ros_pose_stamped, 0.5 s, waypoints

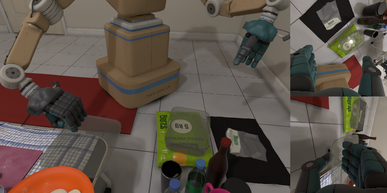R 454 -619 281, 50 49 -71, 51 49 70, 27, tips 0 -30 181, 43 22 184, 14 22 184, -14 22 184, -43 22 184. L 684 133 427, -11 -34 -94, 21 -93 31, 156, tips 0 97 180, 43 -93 183, 14 -93 183, -14 -93 183, -43 -93 183. Camera 1067 -721 788, -66 49 -57, 60 80 0
right_pose: {position: {x: 0.4543, y: -0.6188, z: 0.2806}, orientation: {x: 0.361, y: 0.852, z: 0.350, w: 0.148}}
right_gripper: {position: 0.0265}
right_thumb: {thumb_x: 0.0000, thumb_y: -0.0299, thumb_z: 0.1806}
right_index: {index_x: 0.0427, index_y: 0.0224, index_z: 0.1835}
right_middle: {middle_x: 0.0142, middle_y: 0.0224, middle_z: 0.1835}
right_ring: {ring_x: -0.0142, ring_y: 0.0224, ring_z: 0.1835}
right_little: {little_x: -0.0427, little_y: 0.0224, little_z: 0.1835}
left_pose: {position: {x: 0.6840, y: 0.1332, z: 0.4270}, orientation: {x: 0.979, y: 0.098, z: -0.071, w: 0.166}}
left_gripper: {position: 0.1564}
left_thumb: {thumb_x: 0.0000, thumb_y: 0.0965, thumb_z: 0.1803}
left_index: {index_x: 0.0427, index_y: -0.0933, index_z: 0.1835}
left_middle: {middle_x: 0.0142, middle_y: -0.0933, middle_z: 0.1835}
left_ring: {ring_x: -0.0142, ring_y: -0.0933, ring_z: 0.1835}
left_little: {little_x: -0.0427, little_y: -0.0933, little_z: 0.1835}

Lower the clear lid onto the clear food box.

right_pose: {position: {x: 0.4542, y: -0.6190, z: 0.2802}, orientation: {x: 0.362, y: 0.852, z: 0.350, w: 0.147}}
right_gripper: {position: 0.0224}
right_thumb: {thumb_x: 0.0000, thumb_y: -0.0304, thumb_z: 0.1800}
right_index: {index_x: 0.0427, index_y: 0.0148, index_z: 0.1838}
right_middle: {middle_x: 0.0142, middle_y: 0.0147, middle_z: 0.1838}
right_ring: {ring_x: -0.0142, ring_y: 0.0147, ring_z: 0.1838}
right_little: {little_x: -0.0427, little_y: 0.0246, little_z: 0.1830}
left_pose: {position: {x: 0.6839, y: 0.1334, z: 0.4270}, orientation: {x: 0.979, y: 0.096, z: -0.070, w: 0.165}}
left_thumb: {thumb_x: 0.0000, thumb_y: 0.0966, thumb_z: 0.1802}
